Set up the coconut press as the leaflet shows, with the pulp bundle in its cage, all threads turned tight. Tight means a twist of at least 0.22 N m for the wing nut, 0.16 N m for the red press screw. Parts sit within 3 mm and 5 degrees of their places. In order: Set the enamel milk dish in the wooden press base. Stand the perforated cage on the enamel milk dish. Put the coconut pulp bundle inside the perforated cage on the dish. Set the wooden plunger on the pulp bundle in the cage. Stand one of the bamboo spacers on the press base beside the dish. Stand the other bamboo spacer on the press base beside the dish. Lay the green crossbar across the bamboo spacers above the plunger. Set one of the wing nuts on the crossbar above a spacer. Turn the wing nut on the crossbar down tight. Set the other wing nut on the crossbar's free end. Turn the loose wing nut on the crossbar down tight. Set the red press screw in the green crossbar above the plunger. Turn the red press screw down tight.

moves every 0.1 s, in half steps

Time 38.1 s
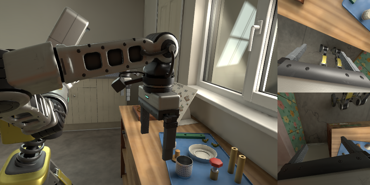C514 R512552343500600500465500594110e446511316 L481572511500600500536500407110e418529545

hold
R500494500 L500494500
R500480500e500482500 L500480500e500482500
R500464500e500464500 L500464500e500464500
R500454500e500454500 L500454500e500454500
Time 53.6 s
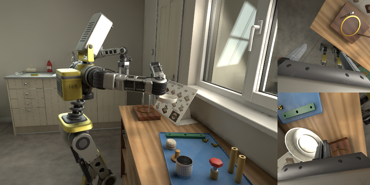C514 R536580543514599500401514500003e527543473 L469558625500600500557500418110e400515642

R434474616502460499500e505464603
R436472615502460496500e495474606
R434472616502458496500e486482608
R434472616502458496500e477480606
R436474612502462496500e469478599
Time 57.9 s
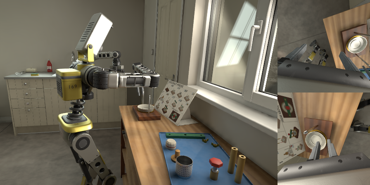C514 R507583578514599506416515448024e522542510 L455566627500600500595500468110e385520644

R504466377491520507500e531456404
R503490369489522509500e525462393
R505508368489522509500e517486392
R505518368489522509500e508506389
R507526367489522509500e499514383
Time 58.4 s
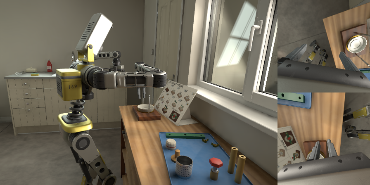C514 R508582544508600495407505465024e528536482 L455566627500600500595500467110e385519644

R509528367488522507500
R515528371488522507500
R519528370488522507500
R523528372487522506500
R527526374487522506500
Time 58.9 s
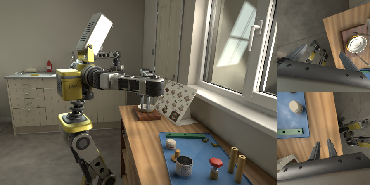C514 R513589509500599484401497484024e520540449 L455566627500600500595500467110e385519644

R531526375487522506500
R537526376487522503500
R541524378486522501500
R542524380486520501500
R546524381486520501500
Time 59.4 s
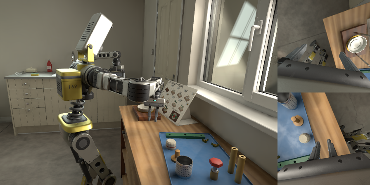C514 R524596476493596473400494505024e502539425 L455566627500600500595500467110e385519644

R553524384486520501500
R557524386486520501500
R558524387486520501500 L500500500
R562524389484520500500
R564524391486520498500
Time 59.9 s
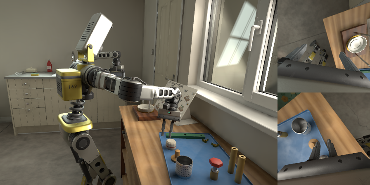C514 R539603445485592463403494525024e494538419 L455566627500600500595500467110e385519644

R563524393485518497500
R560522399485516497500
R554518414488514497500
R544516430490512497500
R532512454493508498500
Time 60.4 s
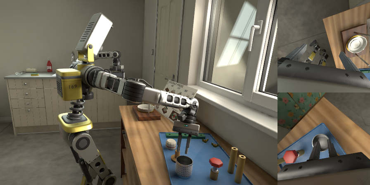C514 R552608421480587456408499539024e497539421 L455566627500600500595500467110e385519644

R522508473494504499500
R511504488496502498500
R505502496
hold
hold
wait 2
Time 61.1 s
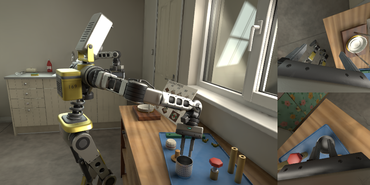C514 R555608418480587454408500540024e499540423 L455566627500600500595500467110e385519644

R501500502500500500540
R500500500500500500540
R500500500500500500540
R500500500500500500529
hold
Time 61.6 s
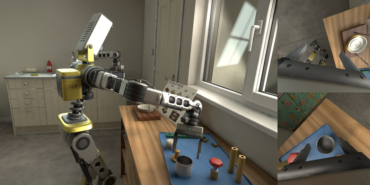C514 R555608418480587454408500540092e499540423 L455566627500600500595500467110e385519644

hold
hold
R498510501
R496524501
R496546501
R498558501
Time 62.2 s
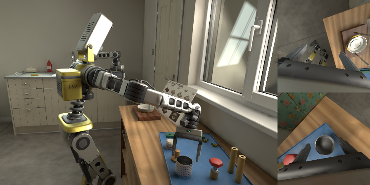C514 R554614418480587454408500540092e500541423 L455566627500600500595500467110e385519644

R501550502
R502534499
R500516500
R500504500
hold
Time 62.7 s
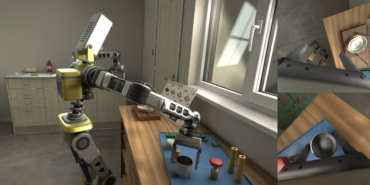C514 R554622418480587454408500540092e502543425 L455566627500600500595500467110e385519644

hold
R500500500500500500460
R500500500500500500460
R500500500500500500460
R500500500500500500490
R500492500501500502490
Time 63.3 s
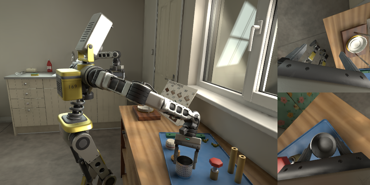C514 R554621418480587454408500540072e502543425 L455566627500600500595500467110e385519644

R500478500501500502490
R501454504
R500428510502496499500
R498410527504490502500
R499398550508484504500
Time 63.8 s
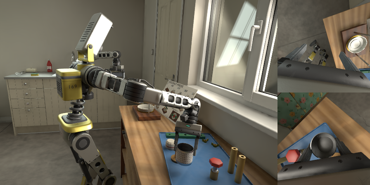C514 R554604423482588456406498535072e499540422 L455566627500600500595500467110e385519644

R501402576511478504500
R499414595514470504500
R499432611517464505500
R501448620517462505500
R500460625517460505500
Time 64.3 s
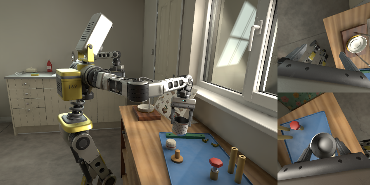C514 R554585450491593464400492504072e502539425 L455566627500600500595500467110e385519644

R499470631515456503500 L500500500
R498476632516456500500
R497478631516456500500e545502551
R494478630514456502500e546496555
R492478631512454498500
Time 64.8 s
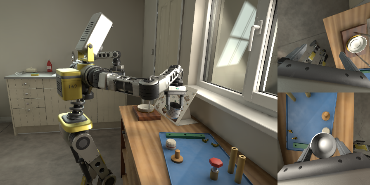C514 R553579482502597474406493467072e513540437 L455566627500600500595500467110e385519644

R489478631510452497500e544494568
R487478631512454496500e538476567 Le500500500
R481478630511454494500e532466569
R477476628508452494500e529464574
R474476628507452492500e525472580
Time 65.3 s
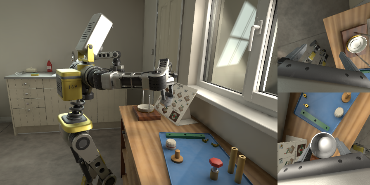C514 R548572521516598487433501426072e524534457 L455566627500600500595500467110e385519644

R474476628507452492500
R470476626505452491500
R467476626504452489500
R463474624503454488500
R460474624500454487500
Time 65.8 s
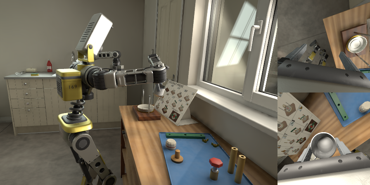C514 R539566555529596500472508404072e527530482 L455566627500600500595500467110e385519644

R457478623499452486500e487476600
R455484623499452483500e479474599
R453496621498454481500
R454516619496456482500
R458542610496458482500
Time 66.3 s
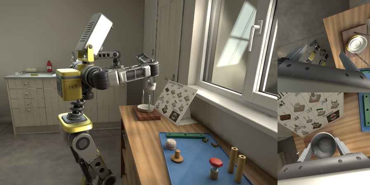C514 R527565588541591512516506401072e521525509 L455566627500600500595500467110e385519644

R464570595496464482500
R473592575497472487500
R481610553498482491500
R489610532498488494500
R494596515
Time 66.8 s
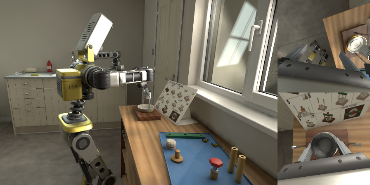C514 R521588604546587518535500406072e514537524 L455566627500600500595500467110e385519644

R498574504500498500500
R500550500
R502528499
hold
R499502498
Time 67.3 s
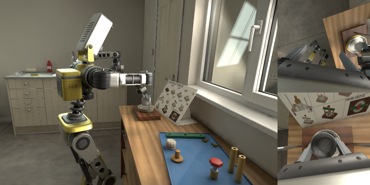C514 R521601605546587518536500407072e513544525 L455566627500600500595500467110e385519644

hold
hold
hold
R500510500
R499522498
R497532500500500497500
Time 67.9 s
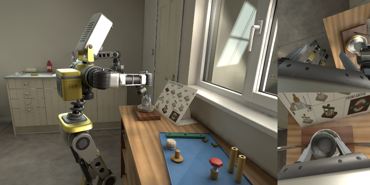C514 R520603604546587518536500407072e513545525 L455566627500600500595500467110e385519644

R497532500
R499528498
R500522500
R500518500
R498516501
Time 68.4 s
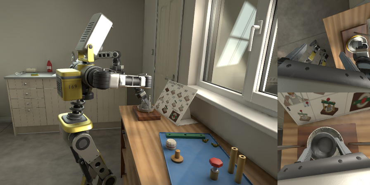C514 R520610604547586518536500407072e512549526 L455566627500600500595500467110e385519644

hold
R500502500
hold
hold
R500502500500500500515
hold
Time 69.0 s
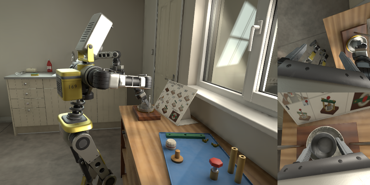C514 R520611604547586518536500407087e512550526 L455566627500600500595500467110e385519644

hold
hold
R499490498
R500476500
R500462500
R500448500
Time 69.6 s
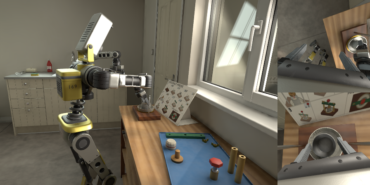C514 R520607604547586518536500407087e513547525 L455566627500600500595500467110e385519644

R500430497
R502414493
R505402481500504503500
R509392463501508504500
R514398438503514508500e529442446
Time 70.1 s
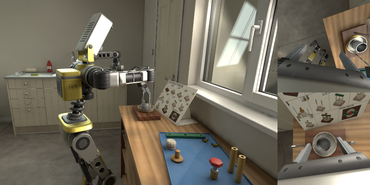C514 R521583600546587518534501406087e516536521 L455566627500600500595500467110e385519644

R521420411503520510500e535456429
R525450390502524512500
R528478378503526513500
R530502374503528513500
R532520373502528512500
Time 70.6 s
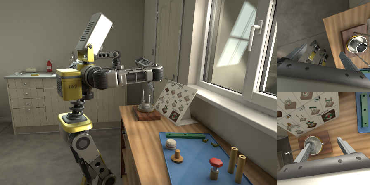C514 R527571575541590513515507401087e526531496 L455566627500600500595500467110e385519644

R530534374500528513500
R527542376500528513500
R527548379502528512500e493522385
R528552381500528510500e483518383
R526554382497528510500
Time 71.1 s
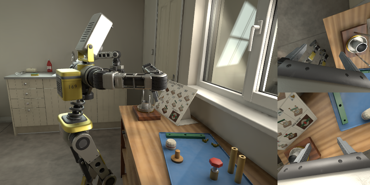C514 R534581541533594505489509401087e526537465 L455566627500600500595500467110e385520644

R526554382497526510500
R526552382499526508500
R526552382499528508500
R526552385498526507500
R526552385498526507500
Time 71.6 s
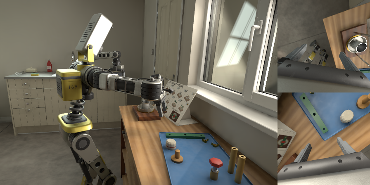C514 R542596506525597496462506408087e514542438 L455566627500600500595500467110e385520644

R526552385498528507500
R526550388497526505500
R523546400497524505500
R520538415498520504500
R515528435497514502500
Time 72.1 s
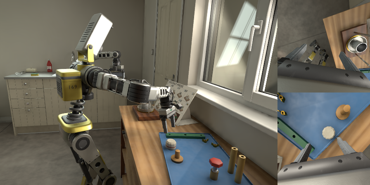C514 R549609478518598489442502419087e502541424 L455566627500600500595500467110e385520644

R509518457498510501500
R505510478498506501500
R503504490
hold
hold
